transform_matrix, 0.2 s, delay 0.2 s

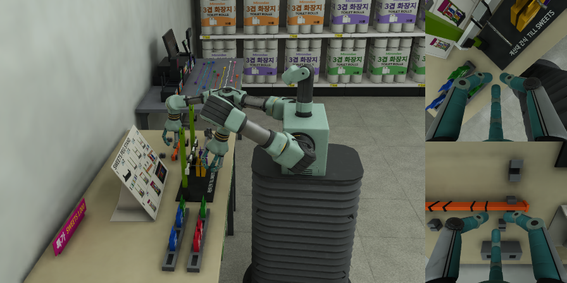R 682 -348 75, 11 0 -99, 45 89 5, 32, tips 0 -24 147, 20 12 147, -21 12 146. L 404 56 176, 32 -4 -95, -25 -97 -4, 16, tips 0 16 147, 14 -8 146, -13 -8 146. Base. Camera 118 1583 1052, 16 -89 -44, -99 -16 -3
right matrix: -0.889 0.446 0.106 0.682 0.448 0.894 0.002 -0.348 -0.094 0.049 -0.994 0.075; gripper: 0.032; thumb: 0.000 -0.024 0.147; index: 0.020 0.012 0.147; middle: -0.021 0.012 0.146
left matrix: 0.915 -0.246 0.319 0.404 -0.245 -0.969 -0.044 0.056 0.320 -0.037 -0.947 0.176; gripper: 0.016; thumb: 0.000 0.016 0.147; index: 0.014 -0.008 0.146; middle: -0.013 -0.008 0.146
base: 0.000 0.000 0.000

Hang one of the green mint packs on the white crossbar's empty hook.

right matrix: -0.889 0.446 0.106 0.682 0.448 0.894 0.001 -0.347 -0.094 0.048 -0.994 0.075; index: 0.021 0.012 0.147; middle: -0.021 0.012 0.147
left matrix: 0.985 -0.094 0.144 0.441 -0.071 -0.985 -0.158 0.150 0.157 0.146 -0.977 0.152; middle: -0.014 -0.008 0.146
base: 0.000 0.000 0.001
